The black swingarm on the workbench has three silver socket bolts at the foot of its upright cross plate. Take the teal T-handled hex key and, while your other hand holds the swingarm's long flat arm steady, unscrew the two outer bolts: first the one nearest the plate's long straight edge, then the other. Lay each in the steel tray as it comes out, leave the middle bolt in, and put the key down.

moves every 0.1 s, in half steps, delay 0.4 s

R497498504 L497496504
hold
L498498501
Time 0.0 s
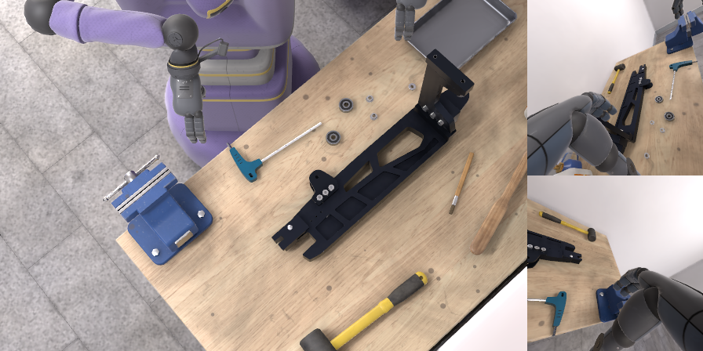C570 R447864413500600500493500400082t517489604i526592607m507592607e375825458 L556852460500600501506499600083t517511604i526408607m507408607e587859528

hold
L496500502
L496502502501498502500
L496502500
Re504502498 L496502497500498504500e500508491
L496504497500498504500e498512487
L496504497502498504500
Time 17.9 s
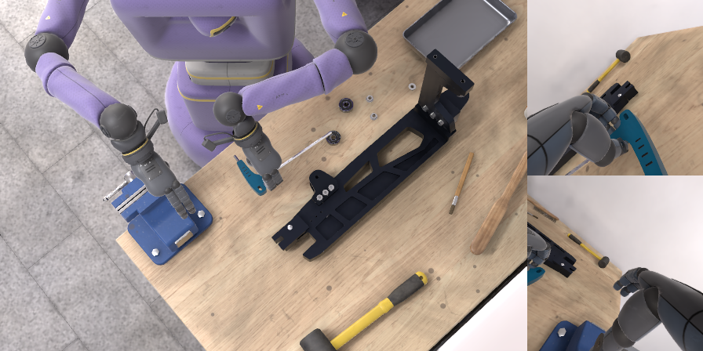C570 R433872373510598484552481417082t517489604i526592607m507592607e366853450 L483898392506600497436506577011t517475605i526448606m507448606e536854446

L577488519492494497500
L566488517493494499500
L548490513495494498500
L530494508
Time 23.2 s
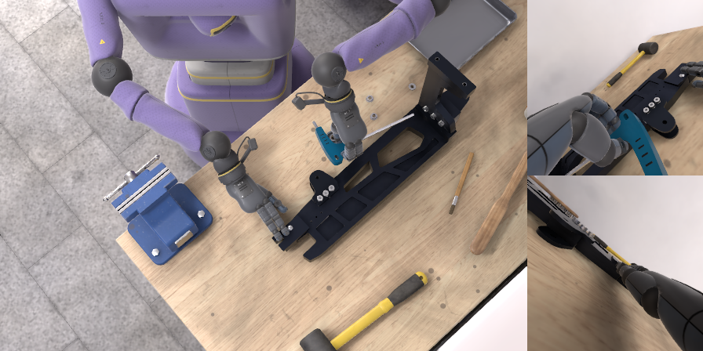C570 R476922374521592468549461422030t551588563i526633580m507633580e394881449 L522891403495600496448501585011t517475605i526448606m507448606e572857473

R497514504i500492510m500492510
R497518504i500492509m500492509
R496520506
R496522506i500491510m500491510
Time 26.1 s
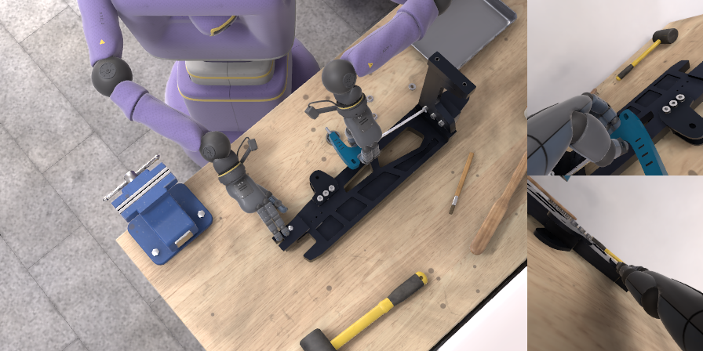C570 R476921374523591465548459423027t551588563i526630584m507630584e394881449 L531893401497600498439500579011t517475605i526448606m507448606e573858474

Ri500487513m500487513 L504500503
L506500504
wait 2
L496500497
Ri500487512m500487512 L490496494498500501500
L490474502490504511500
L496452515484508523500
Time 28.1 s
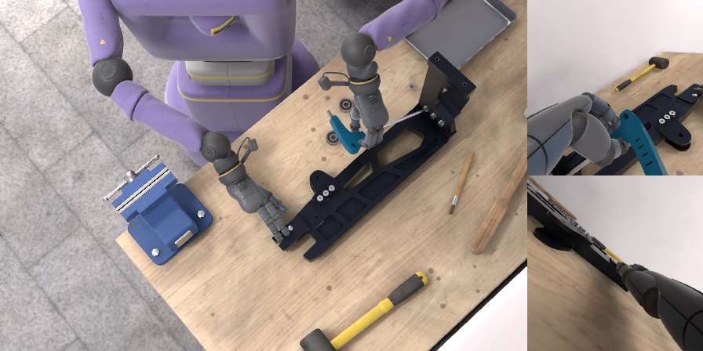C570 R476921373523591466548459423025t551588563i526629585m507629585e394881449 L531882405479597485445501584011t517475605i526448606m507448606e579860485

Ri500485514m500485514 L498518486510492489500e486488471
L500524482509490487500e481490465
Ri500487513m500487513 L502528481511490486500e479494466
L502526486509490487500
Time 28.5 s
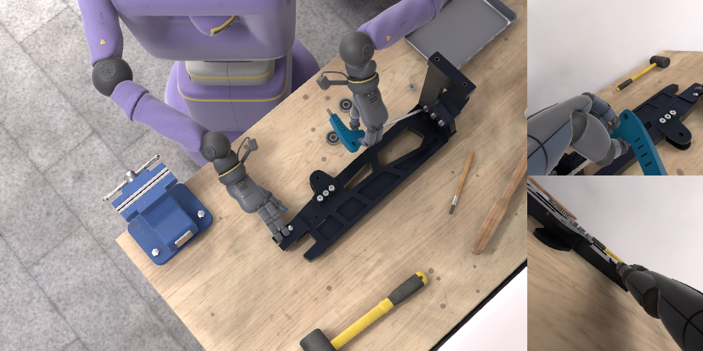C570 R476921374523591466548459423025t551588563i526629585m507629585e394881449 L531883404483598488443500582011t517475605i526448606m507448606e578858483

Ri500487513m500487513 L497526495507496486500
Ri500488512m500488512 L494524501505504487500
Ri500486513m500486513 L495514503503504492500
L496504502
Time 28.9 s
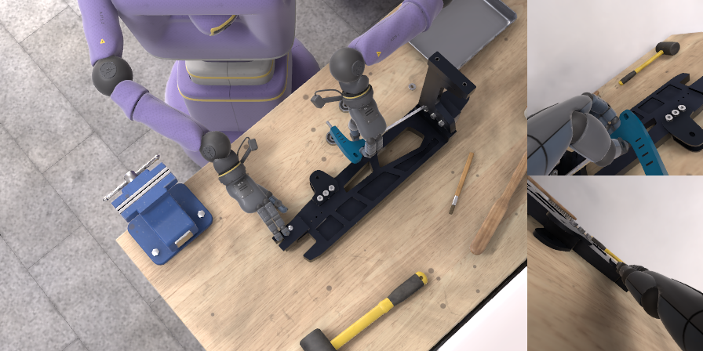C570 R476921374523591465548459423026t551588563i526629585m507629585e394881449 L532889401493600494437500578011t517475605i526448606m507448606e574857477

hold
Ri500488512m500488512
hold
hold
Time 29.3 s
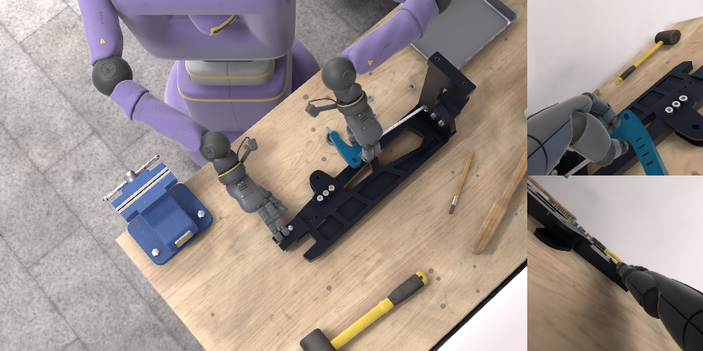C570 R476921374523591465548459423026t551588563i526629585m507629585e394881449 L531892401498600496439502579011t517475605i526448606m507448606e573857475

Ri500488511m500488511 L498498501
L497498499
R494526507
Ri500487512m500487512 L498498501
Ri500487513m500487513
Ri500486513m500486513
L499502498501500497500
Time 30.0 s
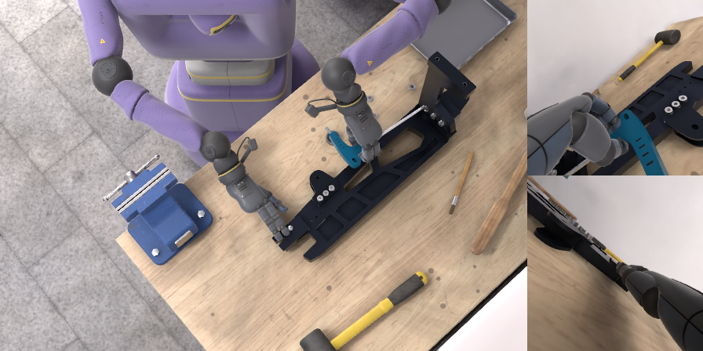C570 R476921374523591466548459423026t551588563i526630584m507630584e394881449 L531892401498600496439502579011t517475605i526448606m507448606e573857475

Ri500487513m500487513 L502506495502496495500
Ri500486513m500486513 L505510491500492491500
L505512491500492491500
Ri500487513m500487513 L504510494501494493500
hold
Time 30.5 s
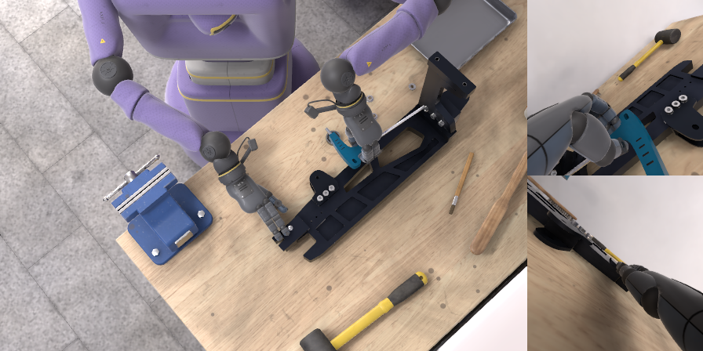C570 R476921373523591466548459423026t551588563i526630585m507630585e394881449 L531893400501600497437503578011t517475605i526448606m507448606e572857474

hold
hold
L498498501493500494500
L498500501486500489500
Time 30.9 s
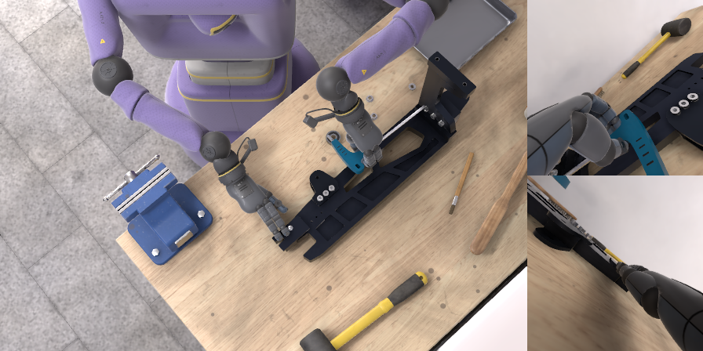C570 R476921374523591465548459423026t551588563i526630585m507630585e394881449 L532895399506600497434506575011t517475605i526448606m507448606e570857471

Ri500487512m500487512 L499502503476498483500
L498500505466498476500
L496500506454498469500e495506494
L495500504446496461500
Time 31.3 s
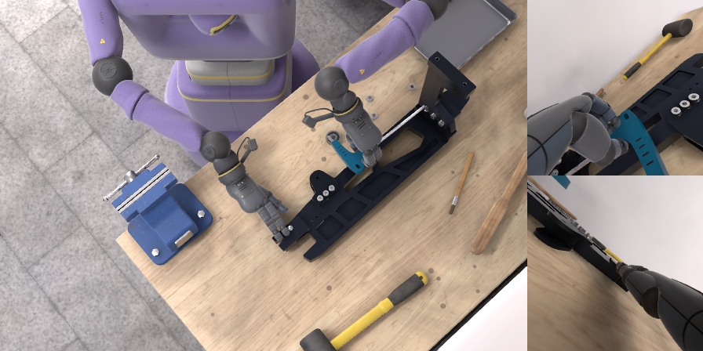C570 R476921374523591465548459423026t551588563i526630585m507630585e394881449 L532895399510599492435512575011t517475605i526448606m507448606e571858471

L494500505445496460500
L494502505449498462500
L494500505458500471500
L495500503471500481500
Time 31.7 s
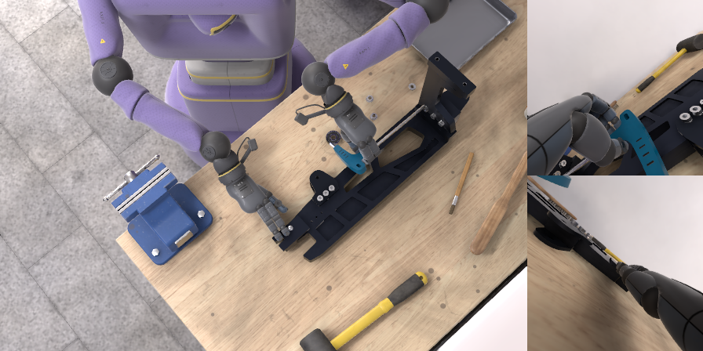C570 R476921374523591466548459423026t551588563i526630585m507630585e394881449 L533895399535584459442554561011t517475605i526448606m507448606e570860470

L496500502486498489500
hold
hold
L496498497
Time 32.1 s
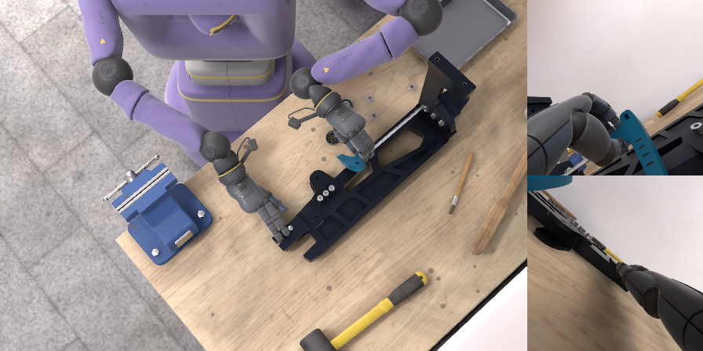C570 R476921374523591466548459423026t551588563i526629585m507629585e394881449 L532895399548564440453577544011t517475605i526448606m507448606e567864466

L493498494
L487498491501502502500
L483496488502502504500e487492486
L483494493511504508500
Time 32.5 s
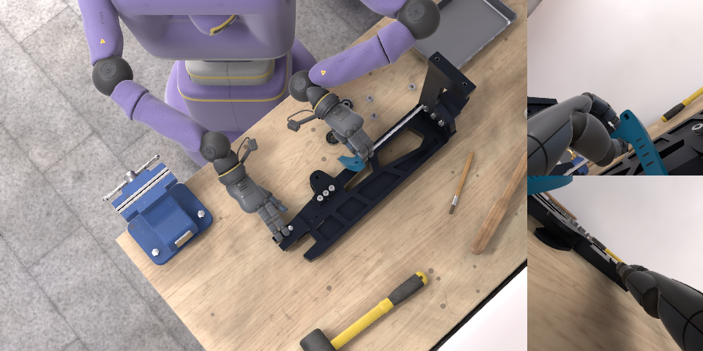C570 R476921374523591466548459423026t551588563i526630585m507630585e394881449 L532896399550562439454578542011t517475605i526448606m507448606e566864465

L483490497523508516500
L485486505534512526500
L487486510545516534500
Ri500488513m500488513 L488484512551518538500
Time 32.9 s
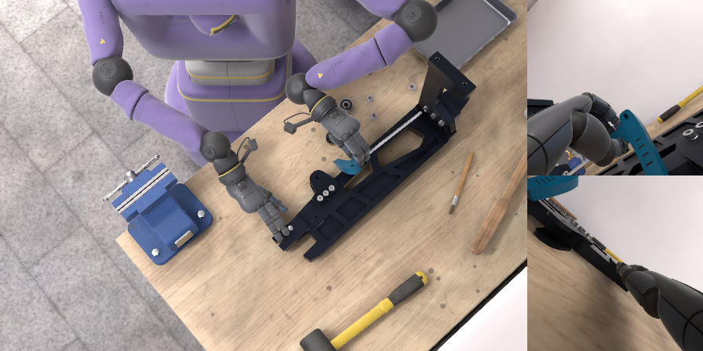C570 R476921373523591466548459423026t551588563i526630585m507630585e394881449 L529895397547565441452576545011t517475605i526448606m507448606e564863463

L488484512551520538500
L487486510548518537500e513478523
Ri500485514m500485514 L489488510545516534500
Ri500485514m500485514 L491490509535514528500
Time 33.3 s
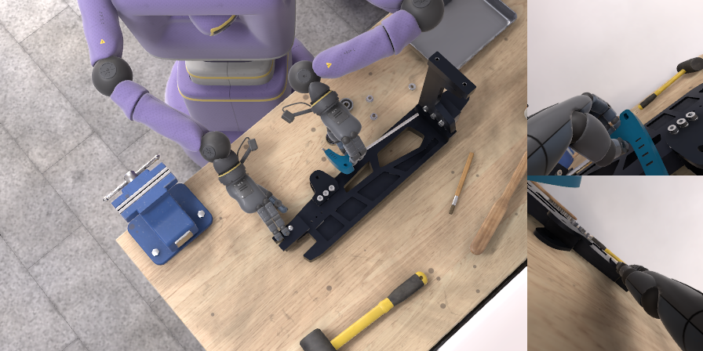C570 R476921374523591466548459423026t551588563i526630584m507630584e394881449 L525893399520591465445540573011t517475605i526448606m507448606e569860469

L492494506522510518500
Ri500487512m500487512 L495496503511504508500
hold
hold
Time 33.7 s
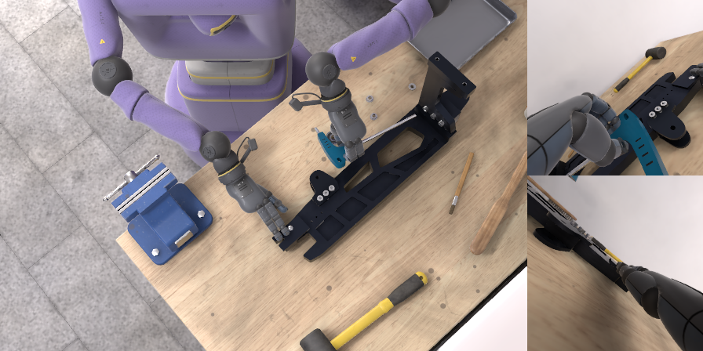C570 R476920373523591465548458423025t551588563i526629586m507629586e394881449 L523892402496600493449504586011t517475605i526448606m507448606e572856474

Ri500490510m500490510
L502496504498500501500
Ri500490510m500490510 L519480507494496510500
Ri500490510m500490510 L536464510489494519500
L541458512488494521500
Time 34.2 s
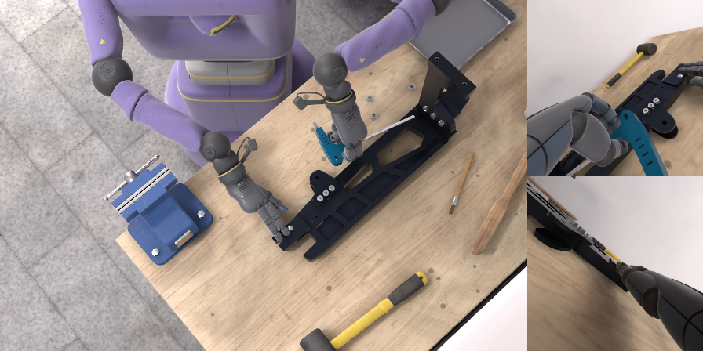C570 R476921373523591465548458423026t551588563i526629585m507629585e394881449 L522891402494600496449501586011t517475605i526448606m507448606e572856474

L534464511489496519500
Ri500488511m500488511 L520476508493498512500
L509490505
Ri500488512m500488512 L502496504
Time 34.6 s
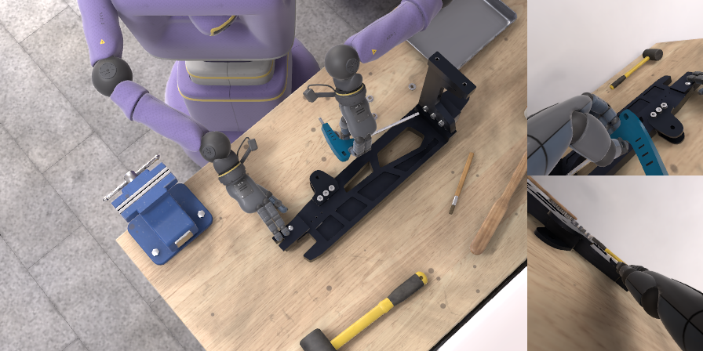C570 R476921374523591466548459423027t551588563i526631584m507631584e394881449 L529885404482598488446501584011t517475605i526448606m507448606e577858481

Ri500488512m500488512 L500496504
L501494506
L501492506
L498492505
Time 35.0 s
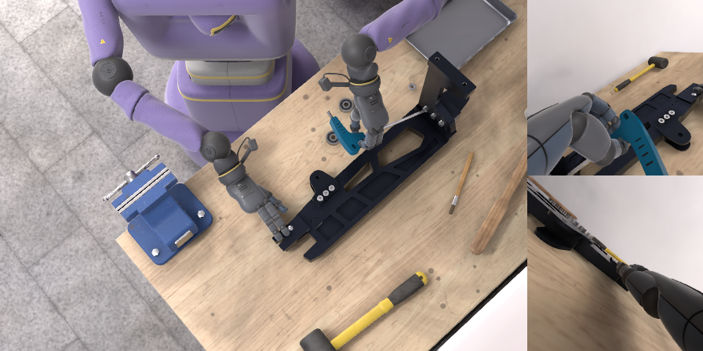C570 R476921374522591466549459423027t551588563i526630583m507630583e394881449 L531883405479597486446500584011t517475605i526448606m507448606e579859485

L497496504501498497500
L496502497505496496500
L497508493506494493500
Ri500488513m500488513 L498518487508492489500
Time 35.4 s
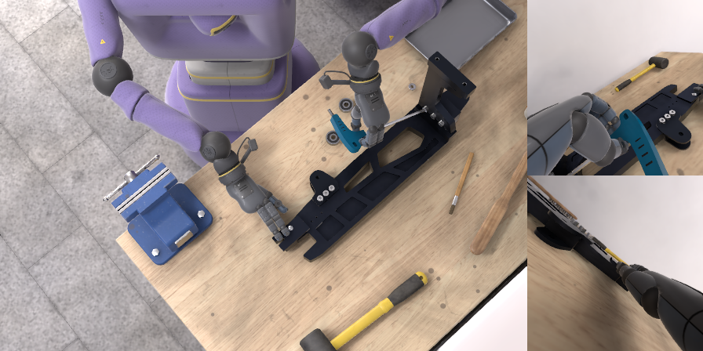C570 R476921374522591466548459423027t551588563i526630583m507630583e394881449 L531882406479597486446501584011t517475605i526448606m507448606e579859486

L500524482511490486500
Ri500487514m500487514 L503526483511488486500
L503526488511490486500
L499524494508496485500
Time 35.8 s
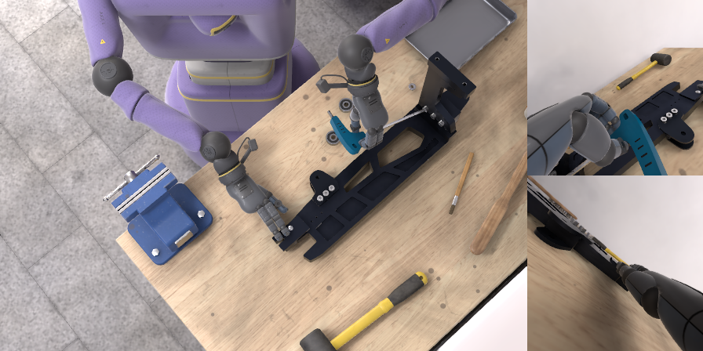C570 R476921374522591466548459423027t551588563i526631583m507631583e394881449 L531885403485598489442500581011t517475605i526448606m507448606e577858482

Ri500485514m500485514 L496522502505502487500
Ri500485514m500485514 L496514506
hold
Ri500488511m500488511 L501498502502500499500
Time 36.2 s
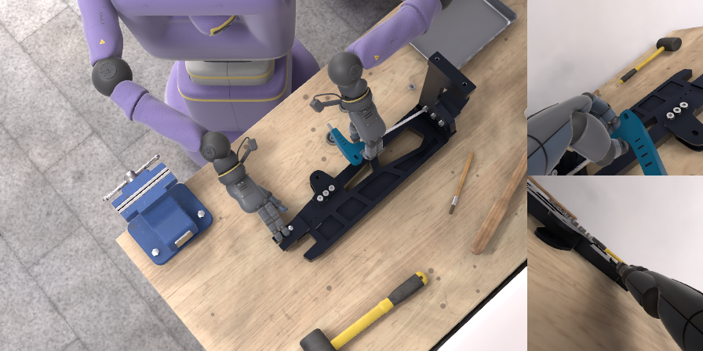C570 R476921374523591466548459423026t551588563i526630585m507630585e394881449 L532891401496600496438501579011t517475605i526448606m507448606e574857476

Ri500488511m500488511
hold
L500498504499500498500
L498506505491500491500
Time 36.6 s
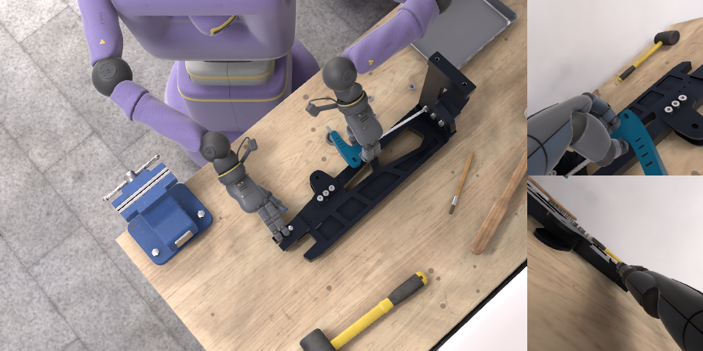C570 R476921373523591465548459423026t551588563i526629585m507629585e394881449 L531892401498600496439502580011t517475605i526448606m507448606e573858475

L498512505482498482500e499500498
L502510504469494473500e499500498
L503504501455490466500
L504504500447488463500
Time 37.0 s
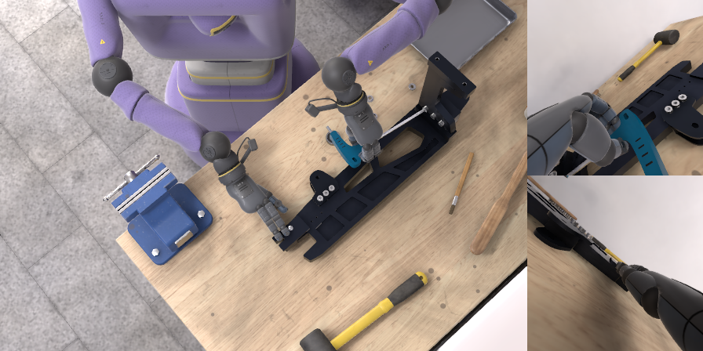C570 R476921374523591466549459423026t551588563i526630584m507630584e394881449 L531893401503600492440508579011t517475605i526448606m507448606e573858475

L503506501446488461500
L504506503449490462500
L504506503454492464500
L501506502467494472500
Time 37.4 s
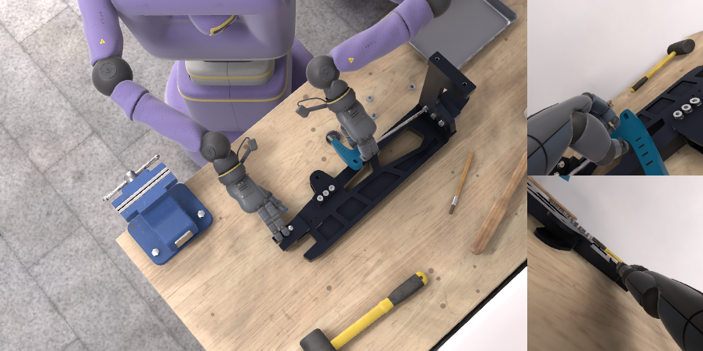C570 R476921374523591466549459423026t551588563i526630584m507630584e394881449 L532894400524591466441542569011t518475605i526448606m507448606e572859473

Ri500487513m500487513 L498504501478496482500
L491500495493498494500e482498480
L483498488510500506500
L477494489527506520500
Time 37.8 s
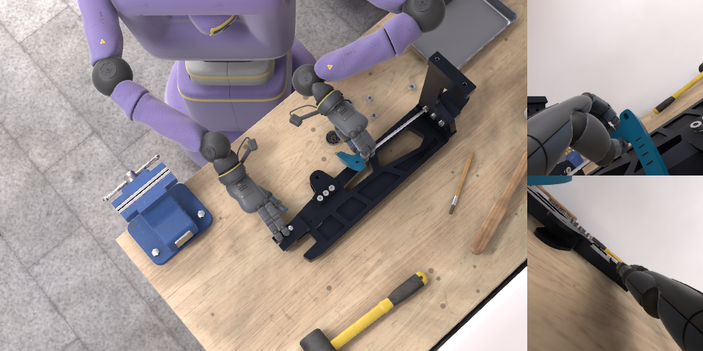C570 R476921374523591466549459423026t551588563i526630584m507630584e394881449 L533895400547567442452574547011t517475605i526448606m507448606e568864467

L479490497540512532500
L483484506551516542500
L484478508561518549500
L486476509563520554500e519474531
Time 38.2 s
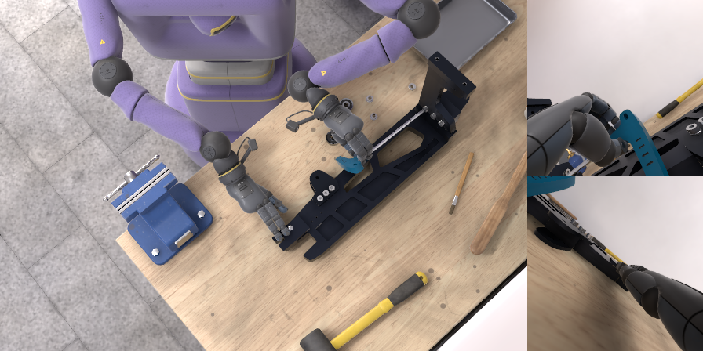C570 R476921374523591466548459423026t551588563i526630584m507630584e394881449 L530896398544572446449569551011t517475605i526448606m507448606e566863465

L490476507564522556500
L494478505556520549500
L496484506540514534500
L498490505523508520500
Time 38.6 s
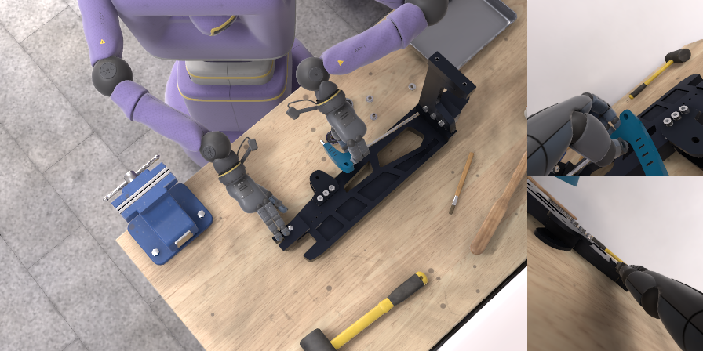C570 R476921374523591466548459423026t551588563i526630585m507630585e394881449 L526892400504599485442515580011t517475605i526448606m507448606e571858472

L499494503511504508500
hold
hold
hold
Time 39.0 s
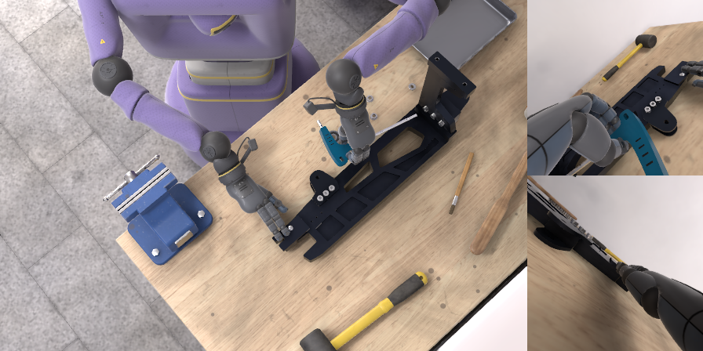C570 R476921374523591466548459423026t551588563i526630585m507630585e394881449 L525889402481598511451481585011t517475605i526448606m507448606e572857473

L517482503494494510500
L535468503489490519500
L541462503487488519500
L536466501488490517500
L521478503493494512500
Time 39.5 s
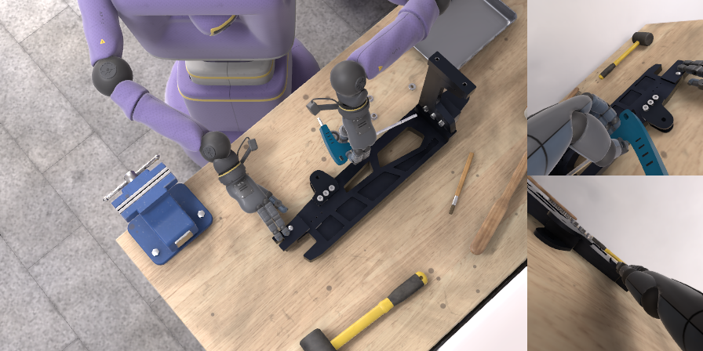C570 R476921374523591466548459423026t551588563i526630585m507630585e394881449 L526888401479597510450480584011t517475605i526448606m507448606e573857475

L508490503
L502496504
hold
L500494504
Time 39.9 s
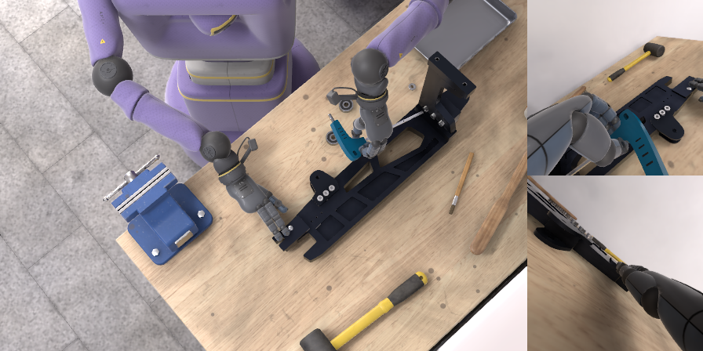C570 R476921374523591466548459423026t551588563i526630585m507630585e394881449 L533882401467594501447480582011t517475605i526448606m507448606e577859482

L500492504
L500490504501500497500
hold
L497502499505498496500
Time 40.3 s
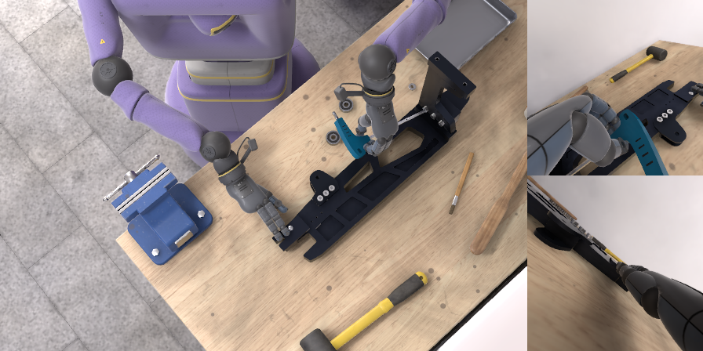C570 R476921374523591466548459423026t551588563i526630585m507630585e394881449 L533881402466594501447480582011t517475605i526448606m507448606e577859482

L496510495507496492500
L495520489510494489500
L497526488511494486500
Ri500486512m500486512 L499528489513494485500
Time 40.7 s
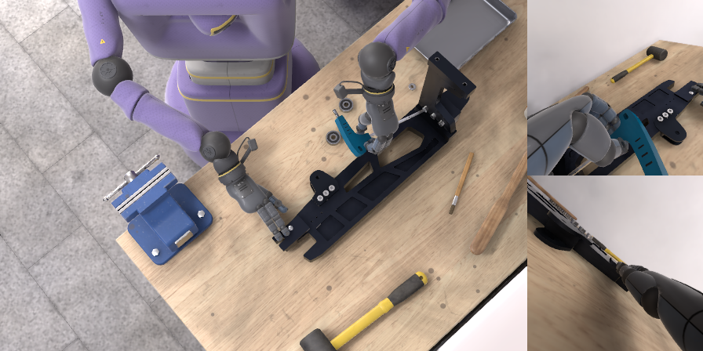C570 R476921374523591466548459423026t551588563i526630585m507630585e394881449 L534881402467595502446480582011t517475605i526448606m507448606e577858481

L500528491512494483500e484492475
L495526498508500485500e488496484
Ri500485513m500485513 L492522506505504487500e493498490
Ri500486513m500486513 L494512510503504492500
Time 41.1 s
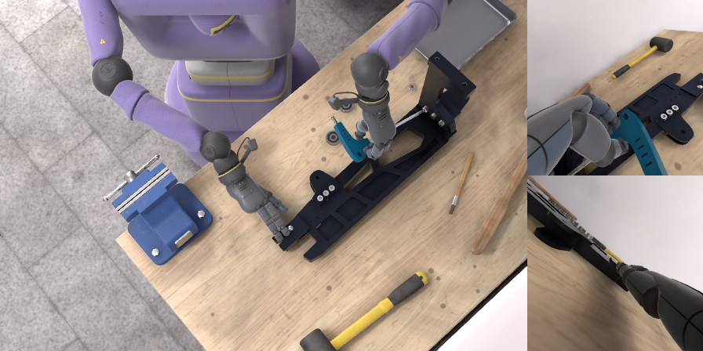C570 R476921374523591466548459423026t551588563i526630585m507630585e394881449 L533886400476597508441479578011t517475605i526448606m507448606e574857476

hold
hold
hold
L498504505490500489500
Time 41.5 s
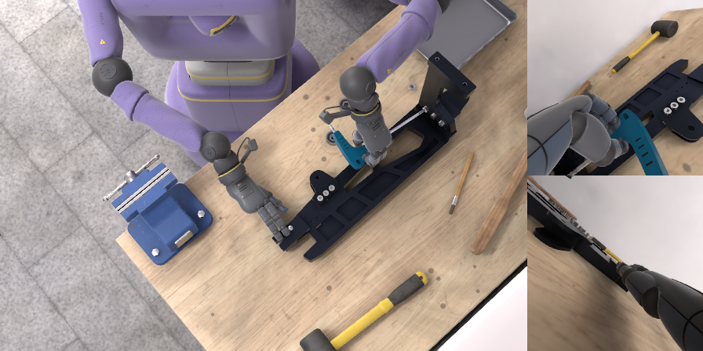C570 R476921373523591466549459423025t551588563i526629585m507629585e394881449 L532891400485598512440481578011t517475605i526448606m507448606e572856473

L495510509478500477500
L495512509461494465500
Ri500487513m500487513 L499510507446490457500
L503508505437488452500
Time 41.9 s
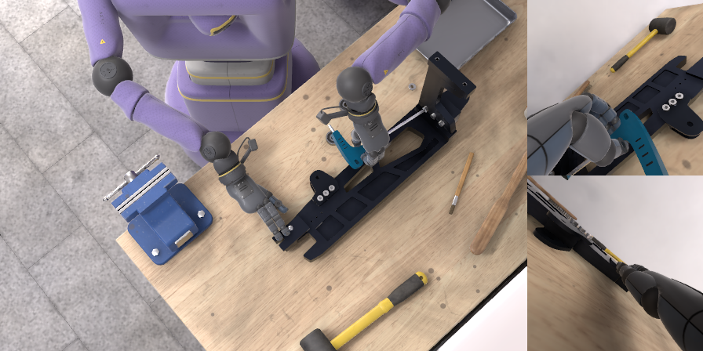C570 R476921373523591466549459423026t551588563i526629585m507629585e394881449 L532892400491599508440488579011t517475605i526448606m507448606e572857474

Ri500486514m500486514 L502508504434488449500
Ri500487513m500487513 L500508504437490450500e481520469
L500508504445492455500e480520467
L497506504458496467500e480520472
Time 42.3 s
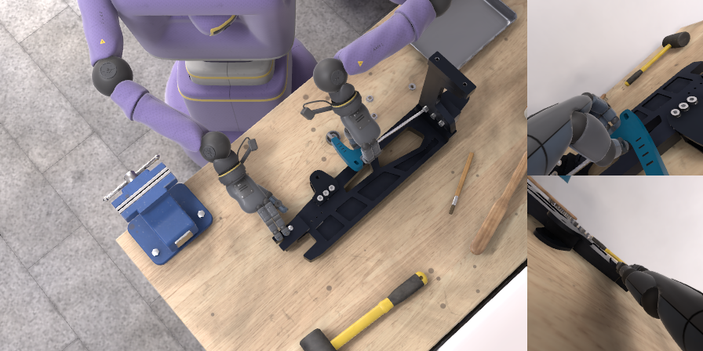C570 R476921374523591466549459423026t551588563i526630584m507630584e394881449 L533894400522592469439538569011t518475605i526448606m507448606e573859474

L496504502472496478500
L491502495492498493500
L482498486510500506500
L482486491525506524500
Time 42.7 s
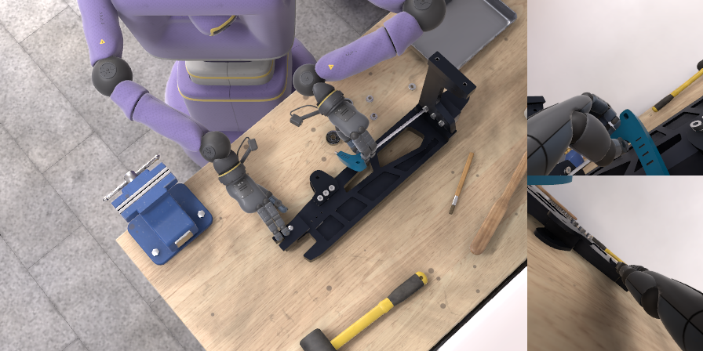C570 R476921374523591466549459423026t551588563i526630585m507630585e394881449 L533895399546568443451573548011t517475605i526448606m507448606e568864468

L487474502533512537500
L498466510542516551500e537472551
L502460510549520561500
L508456507551522565500
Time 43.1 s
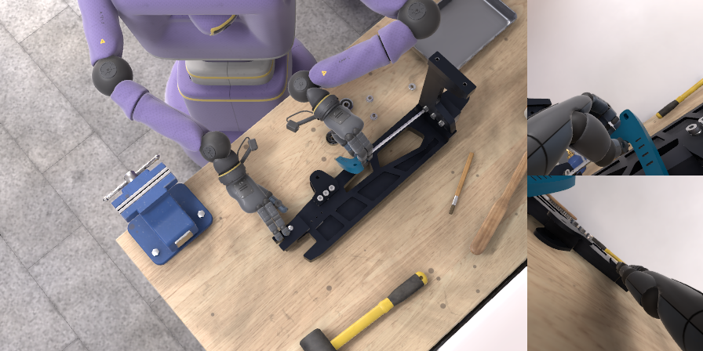C570 R476921374523591466548459423026t551588563i526630585m507630585e394881449 L530895398543572445449569551011t517475605i526448606m507448606e567863466

L514456507551522565500e523502540
L518460505545520558500e511512519
L517472503535516545500e505510506
L512484503523510529500
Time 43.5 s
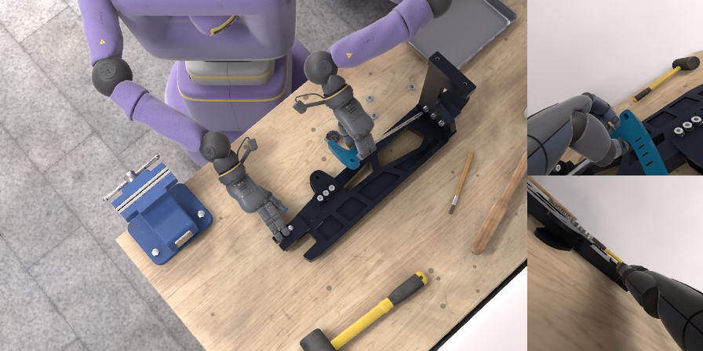C570 R476921374523591466548459423026t551588563i526630585m507630585e394881449 L530888400502596472438523575011t517475605i526448606m507448606e575859477

L506492504
L503494505
L501496506
L500496504
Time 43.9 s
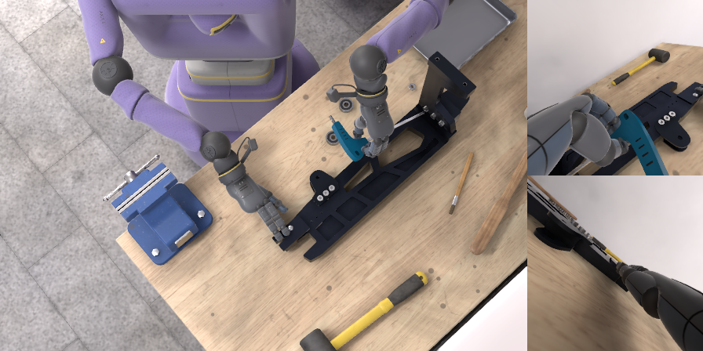C570 R476921374523591466548459423026t551588563i526630585m507630585e394881449 L533882401467594500446482582011t517475605i526448606m507448606e577861481

L500494504
L500492504
L500492504502500499500
L499496503504500498500
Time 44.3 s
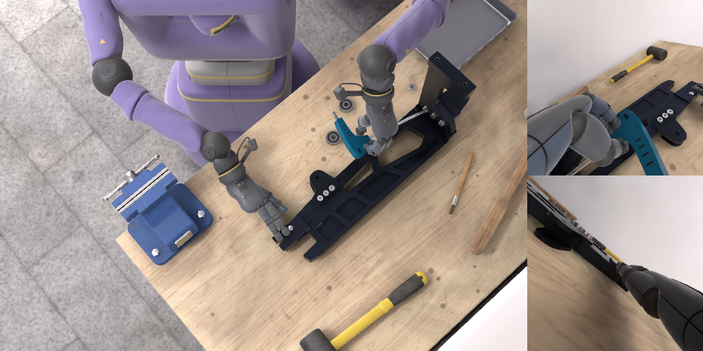C570 R476921374523591466548459423026t551588563i526630585m507630585e394881449 L533881402466594500447480582011t517475605i526448606m507448606e577861481

L496504497505498496500
Rm500487512 L497514493506496490500
Ri500487512 L495522489511494486500
L496528486513492485500
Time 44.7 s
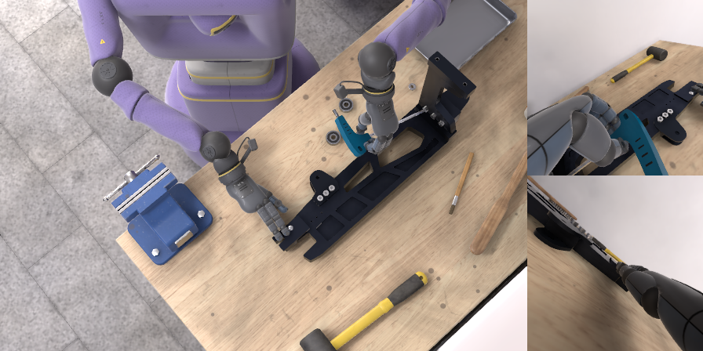C570 R476921374523591466548459423026t551588563i526630585m507630585e394881449 L534880403467594502447480582011t517475605i526448606m507448606e577860481

L499530489513494485500e479490470
Re512508503 L499526494511496486500
L495522503507502486500t504463481
Ri500487512m500487512 L492520506503504488500
